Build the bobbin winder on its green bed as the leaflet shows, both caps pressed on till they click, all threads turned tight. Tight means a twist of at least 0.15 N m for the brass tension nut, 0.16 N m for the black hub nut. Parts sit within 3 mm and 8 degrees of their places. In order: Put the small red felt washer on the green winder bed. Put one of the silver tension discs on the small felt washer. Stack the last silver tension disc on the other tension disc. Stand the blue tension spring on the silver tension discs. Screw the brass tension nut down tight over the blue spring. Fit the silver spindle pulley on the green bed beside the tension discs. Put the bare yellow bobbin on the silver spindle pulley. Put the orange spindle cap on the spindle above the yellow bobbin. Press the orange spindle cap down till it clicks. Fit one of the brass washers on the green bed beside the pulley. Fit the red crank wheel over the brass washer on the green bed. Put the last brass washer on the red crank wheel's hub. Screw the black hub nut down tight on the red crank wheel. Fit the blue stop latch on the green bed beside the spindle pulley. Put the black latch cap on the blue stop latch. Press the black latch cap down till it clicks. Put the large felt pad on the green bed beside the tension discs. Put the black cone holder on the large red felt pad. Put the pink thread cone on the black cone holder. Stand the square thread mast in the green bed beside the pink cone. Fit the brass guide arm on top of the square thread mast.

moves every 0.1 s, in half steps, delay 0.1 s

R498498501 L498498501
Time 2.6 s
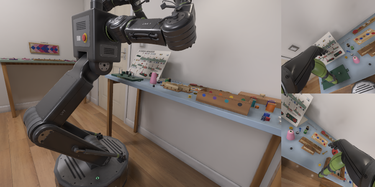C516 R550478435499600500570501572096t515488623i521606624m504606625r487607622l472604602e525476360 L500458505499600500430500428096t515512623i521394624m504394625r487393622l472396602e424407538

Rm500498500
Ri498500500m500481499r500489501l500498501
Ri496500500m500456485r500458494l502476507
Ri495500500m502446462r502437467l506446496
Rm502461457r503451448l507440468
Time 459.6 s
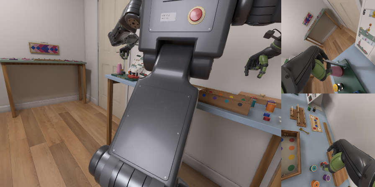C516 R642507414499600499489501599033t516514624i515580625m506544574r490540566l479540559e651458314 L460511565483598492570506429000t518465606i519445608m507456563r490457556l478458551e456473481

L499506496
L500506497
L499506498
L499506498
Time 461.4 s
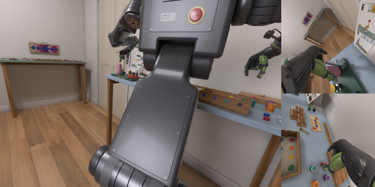C516 R642507414499600499489501599033t516514624i515580625m506544574r490540566l479540559e651458315 L460515565483598492570506429065t516508624i515399625m507457573r490459563l478461557e456474481

hold
Lr500500502
L499492498t500492501i500515502r500500502
L500474497t500488501i500519502
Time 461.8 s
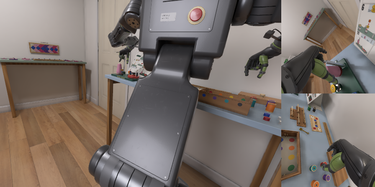C516 R642507414499600499489501599033t516514624i515580625m506544574r490540566l479540559e651458314 L460515565483598492570506429071t515512623i515396624m507457574r490459565l478461559e456474481

L500450497t500485501i500516501
L502430499t500487500i500512500e499468508
L507426493500506500500t500487500i500512500l501500500
L526440474502526499500t500487500i500512500
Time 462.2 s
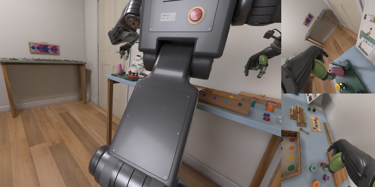C516 R642507414500600499489501599033t516514624i515580625m506544574r490540566l479540559e651458314 L461503565483598492570506429042t515494624i515418625m507457574r490459566l478461559e455471481

L549464452500546497500t500488500i500512500
L570488430500554497500t500490500i500505500
L585506416500558497500t500491500i500505500
L591518411500560497500t500502500i500502500
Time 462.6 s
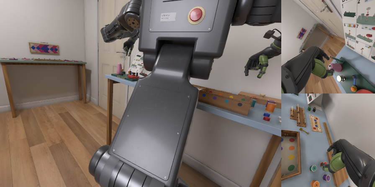C516 R642507414499600499489501599033t516514624i515580625m506544574r490540566l479540559e651458314 L473498554482598499542507410021t515480624i515430625m507457574r490459566l479461559e445469476

L589524415498560497500t501498499i501508499r500500499
L582526423496558495500t501496500i500502500r500501500
L574526429496558495500t500495500
L568526433498560497500t500496500
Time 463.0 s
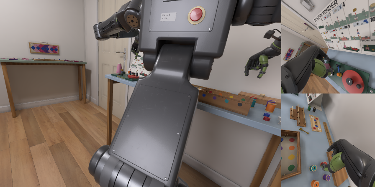C516 R642507414499600499489501599033t516514624i515580625m506544574r490540566l479540559e651457315 L492503537485599506499506400015t515476624i516435625m507457574r490460566l479461559e435467468

L567524436498560497500i500504499
L567522436496560495500t500499500i499500500
L566520437496558495500i500499500
L564520439496558498500e495494496
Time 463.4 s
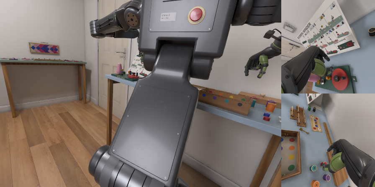C516 R642507414499600499489501599033t516514624i515580625m506544574r490540566l479540559e651457315 L507508523490599510456505410013t515474624i515435625m507457574r490460566l479461559e431465464

L565518440496560498500i500499500
L564516441498560497500
L563518440496558498500
L564518441496558498500
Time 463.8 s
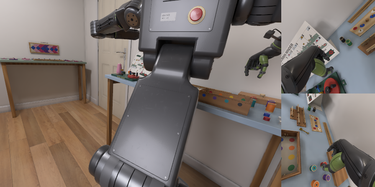C516 R642507414499600499489501599033t516514624i515580625m506544574r490540566l479540559e651457315 L521512510496599511422503438013t515474624i515434625m507457574r490460566l479461559e431466464

L564516441496558498500
L562514443497558500500
L562514443496558501500
L564514441496558501500
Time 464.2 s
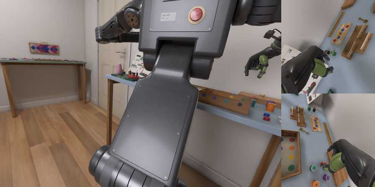C516 R642507413499600499489501599033t516514624i515580625m506544574r490540566l479540559e651457315 L535516497500600509403502478013t515474624i515434625m507457574r490460566l479461559e437472468

L564514439497560500500
L563512440498560501500
L564512439497558502500
L567510439497558502500
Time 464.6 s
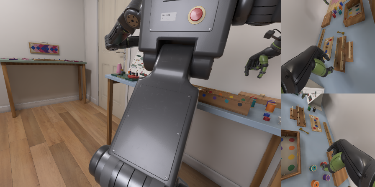C516 R642507414500600499489501599033t516514624i515580625m506544574r490540566l479540559e651457315 L550519484503600506403501522013t515474624i515434625m507457574r490460566l479461559e450481475

L567512436497558502500e593524529
L569512435498558501500
L571512434498558501500
L571514431500558503500
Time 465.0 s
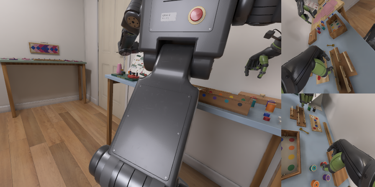C516 R642507414499600499489501599033t516514624i515580625m506544574r490540566l479540559e651457315 L565522470503600503422500562013t515474624i515434625m507457574r490460566l479461559e471487481

L573516430500556503500
L573520430500554503500
L568526433500550503500
L558532443500542503500
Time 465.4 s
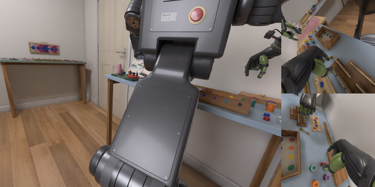C516 R643507414499600499489501599033t516514624i515580625m506544574r490540566l479540559e651457315 L582527455501600502455499589013t515474624i515434625m507457574r490460566l479461559e497490482

L544538456498534501500
L528542470500524500500
L513540483502514499500
L504532492
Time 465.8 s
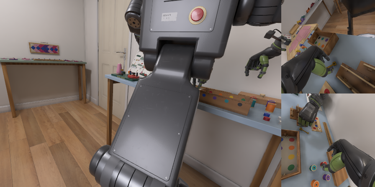C516 R643507413499600499489501599033t516514624i515580625m506544574r490540566l479540559e652457315 L591536447500600501477499597013t515474624i515434625m507457574r490460566l479461559e514493477

L499520498
L497508500
hold
hold
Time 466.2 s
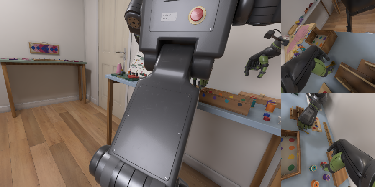C516 R642507414499600499489501599033t516514624i515580625m506544574r490540566l479540559e652457315 L591540446500600501478499597013t515474624i515434625m507457574r490460566l479461559e515495475

L497498500
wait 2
L496498501
hold
L496498501
hold
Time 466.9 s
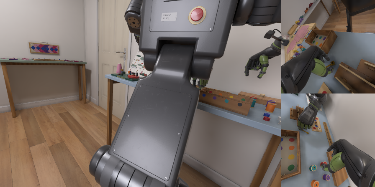C516 R642507413499600499489501599033t516514624i515580625m506544574r490540566l479540559e652457315 L591540446500600501477499597013t515474624i515434625m507457574r490460566l479461559e515495475

hold
L499500498
L498504497498502501500
L496506495497502500500
L496506495
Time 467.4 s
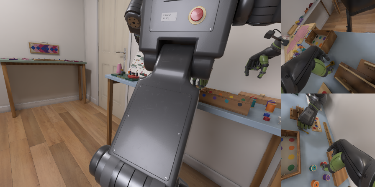C516 R642507413499600499489500599033t516514624i515580625m506544574r490540566l479540559e652457315 L591540446500600501478499598013t515474624i515434625m507457574r490460566l479461559e515495475

L498508497
L498508497
L497506500
L497506500
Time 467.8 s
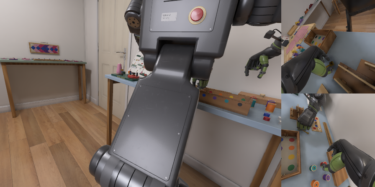C516 R642507413499600499489500599033t516514624i515580625m506544574r490540566l479540559e652457315 L591542445500600500478500598013t515474624i515434625m507457574r490460566l479461559e515496474

L497506500
L497506500
hold
L499502498
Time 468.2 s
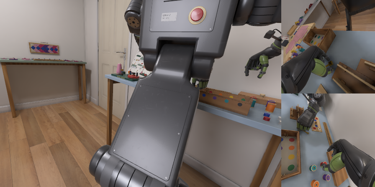C516 R642507413499600499489500599033t516514624i515580625m506544574r490540566l479540559e652457315 L591544445501600500478500598013t515474624i515434625m507457574r490460566l479461559e514497474

L499502498
L497504500
L497498500t500499500
hold
hold
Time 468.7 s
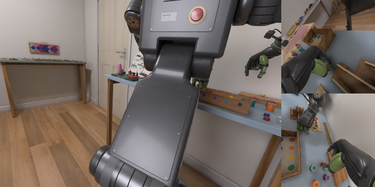C516 R642507413499600499489500599033t516514624i515580625m506544574r490540566l479540559e652457315 L591544445501600500478500598013t515473624i515434625m507457574r490460566l479461559e515497473

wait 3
Lt500496500i500504500
hold
Lt499496500i500505500
Lt500496500i501505500
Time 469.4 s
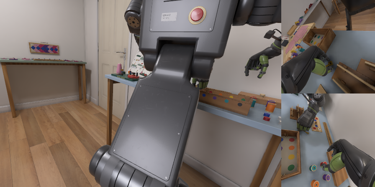C516 R642507413499600499489500599033t516514624i515580625m506544574r490540566l479540559e652457315 L591544445501600500478500598008t515469624i515437625m507457574r490460566l479461559e515497473

Lt500496500i501505500
Lt500496500i501506500
Lt500497499i500505499
Lt501491497i502510496m500500498r500499498l500500498
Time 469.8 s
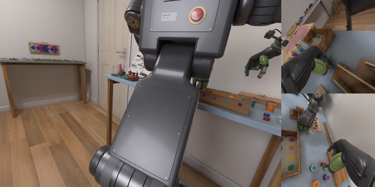C516 R642507413499600499489500599033t516514624i515580625m506544574r490540566l479540559e652457315 L591544445501600500478500598004t515467625i516439626m507457574r490460566l479461559e515497473

Lt502485495i503515494m500500497r500500497
Lm500500497r500500497l501500497
Lt502484495i502515495m500500497r500500497
L497498500m500500497r500500497l501499498
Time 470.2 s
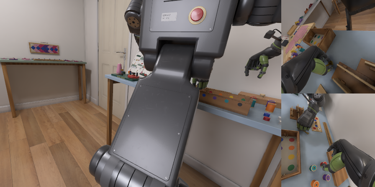C516 R642507414499600499489501599033t516514624i515580625m506544574r490540566l479540559e652457315 L591544445501600500478500598003t515467624i517441625m507457571r490460563l479461557e515497473

Lm500500497r500500497l500500498
Lm500500497r500500497l500500498
hold
Lm500500497r500499497l500499498
L497496500
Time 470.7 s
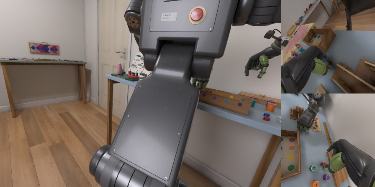C516 R642507413499600499489500599033t516514624i515580625m506544574r490540566l479540559e652457315 L591544445501600500478500598003t515466624i517441626m507457567r490460559l479461554e515497474

L497492500
L497490500m500499498r499499499l500499499
L499488498
L499484498
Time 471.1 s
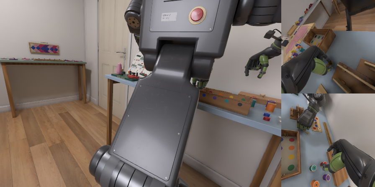C516 R642507414499600499489501599033t516514624i515580625m506544574r490540566l479540559e652457315 L591543445501600500478500598003t515466624i517441626m507456564r490459557l479459552e514496474

L497484500r500498499l500499499
L497488500
L497490500
hold
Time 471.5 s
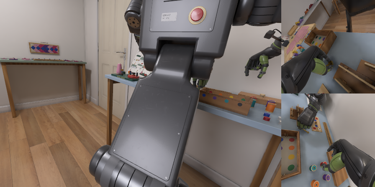C516 R642507413499600499489500599033t516514624i515580625m506544574r490540566l479540559e652457315 L591541445501600500478500598003t515466624i517441626m507455563r490457556l478458551e514496474

hold
hold
L497482500
L497464502500498500500
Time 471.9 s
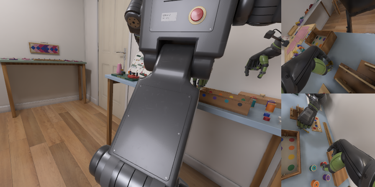C516 R642507413499600499489500599033t516514624i515580625m506544574r490540566l479540559e652457315 L591540445501600500478500598003t515466624i517441626m507455563r490457556l478458551e515495474

L485450513500490500500
L470446527500478500500
L446452549500462500500
L427464566499450498500
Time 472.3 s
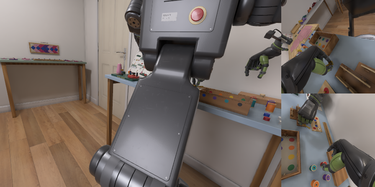C516 R643507413499600499489500599033t516514624i515580625m506544574r490540566l479540559e652457315 L588531448500600500470500595003t515466624i517441626m507455563r490457556l478458551e510493478

L420472570499444498500
L424474570502444499500
L428476567500444500500t503484495
L428478564500444500500e393474496
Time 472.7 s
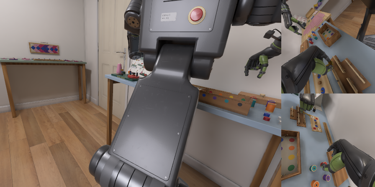C516 R642507414499600499489500599033t516514624i515580625m506544574r490540566l479540559e651457315 L572524463501600501435500576003t515466624i517441626m507455563r490457556l478458551e485491482

L430480563500444500500
L431480562500444500500
L433480561502442499500
L435478560502442499500
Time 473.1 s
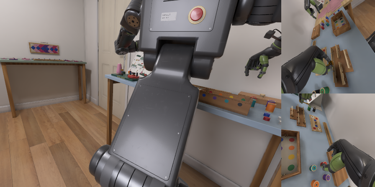C516 R642507413499600499489500599033t516514624i515580625m506544574r490540566l479540559e651457314 L559520476501600501411501546003t516466624i517441626m507455563r490457556l478458551e463485479

L435480560501444502500
L435480557501444502500
L437480556502444499500
L438480557502444499500
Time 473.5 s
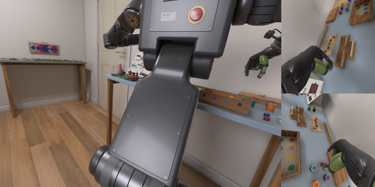C516 R642507414499600499489500599033t516514624i515580625m506544574r490540566l479540559e651457314 L543516490500600502400500499003t516466624i517441626m507455563r490457556l478458551e446478473

L438480557501444502500
L439482556501442502500
L439480556501442502500
L439480556500444500500
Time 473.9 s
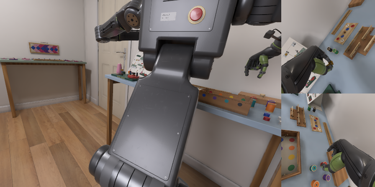C516 R642507414499600499489500599033t516514624i515580625m506544574r490540566l479540559e651457314 L529512503499600503410500457003t516466624i517441626m507455563r490457556l478458551e436470468

L439480556502444499500
L439480556503442500500
L438480557501442502500
L438480557501442502500
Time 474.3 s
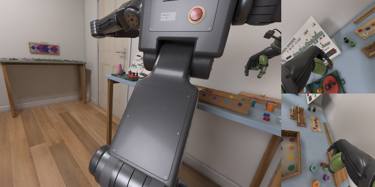C516 R642507414499600499489500599033t516514624i515580625m506544574r490540566l479540559e651457315 L516508515498600503436501423003t516466624i517441626m507455563r490457556l478458551e431465464

L438480557501444502500
L438480557501444502500
L436480559501442502500
L435480560501442502500
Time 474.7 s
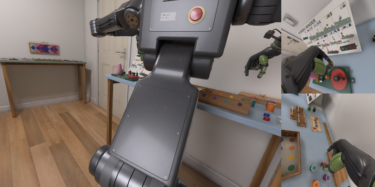C516 R642507414499600499489501599033t516514624i515580625m506544574r490540566l479540559e651457315 L502504528497600502475501403003t516466624i517441626m507455563r490457556l478458551e431464465

L435480560500444503500
L434480563498444501500e529510526
L433478564500444500500e534508530
L429478566501444502500e538506532
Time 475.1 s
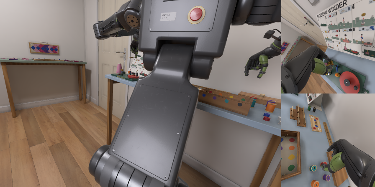C516 R642507414500600499489501599033t516514624i515580625m506544574r490540566l479540559e651457315 L487500542496600500518500402003t516466624i517441626m507455563r490457556l478458551e436466469

L428480567500444503500
L429480566500446503500
L437486560500454503500
L448492550501464502500
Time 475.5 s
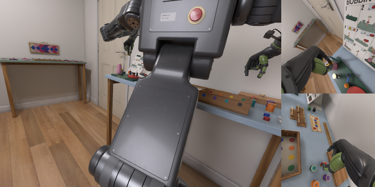C516 R642507414500600499489501599033t516514624i515580625m506544574r490540566l479540559e651458314 L471495557496600497557500418003t516466624i517441626m507455563r490457556l478458551e446467476

L463502534501474502500
L477508519501484502500
L489508508
L497504502501498502500
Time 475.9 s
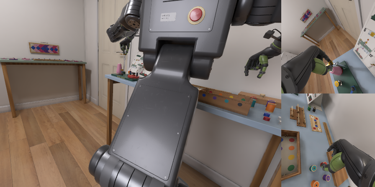C516 R642507414500600499489501599033t516514624i515580625m506544574r490540566l479540559e651458314 L462495565496600496574500432003t516466624i517441626m507455563r490457556l478458551e453467481

hold
hold
L500498497
hold
hold
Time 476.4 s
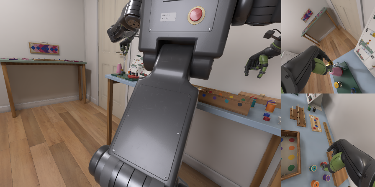C516 R642507414499600499489501599033t516514624i515580625m506544574r490540566l479540559e651458314 L462496566495600497574501433003t516466624i517441626m507455563r490457556l478458551e454467482

hold
hold
hold
L502496496
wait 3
L499502496503506498500
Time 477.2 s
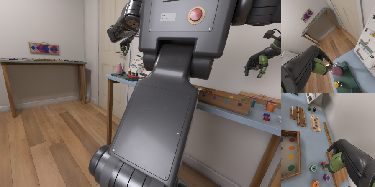C516 R642507414499600499489501599033t516514624i515580625m506544574r490540566l479540559e651458314 L462496566495600497574501433003t516466624i517441626m507455563r490457556l478458551e454467482

L499506496506512495500
L498508497505510496500
L498508497
L499508498
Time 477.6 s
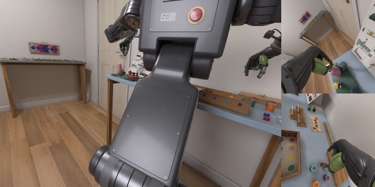C516 R642507414499600499489501599033t516514624i515580625m506544574r490540566l479540559e651458314 L462498565497600500570502429003t516466624i517441626m507455563r490457556l478458551e450468479

L502506499
L502504499
L499502498
hold
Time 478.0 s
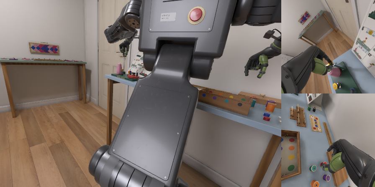C516 R642507414499600499489501599033t516514624i515580625m506544574r490540566l479540559e651458315 L462500566497600500570502429003t516466624i517441626m507455563r490457556l478458551e450469479

hold
L500498497
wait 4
L499498498
L499500498
hold
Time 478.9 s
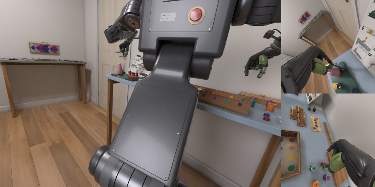C516 R642507414499600499489501599033t516514624i515580625m506544574r490540566l479540559e651457315 L462500566497600500570502429003t516466624i517441626m507455563r490457556l478458551e450469479

L500500497
L500502497
hold
L499500498
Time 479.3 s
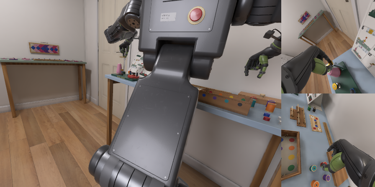C516 R642507414499600499489501599033t516514624i515580625m506544574r490540566l479540559e651457315 L462501566497600500570502429003t516466624i517441626m507455563r490457556l478458551e450469479

L499500498
L500500497
L500500497
L499502498
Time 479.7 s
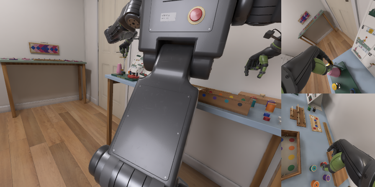C516 R642507414499600499489501599033t516514624i515580625m506544574r490540566l479540559e651457315 L462502566497600500570502429003t516466624i517441626m507455563r490457556l478458551e450469479

L499502498
L500504497
L500504497
L498504497
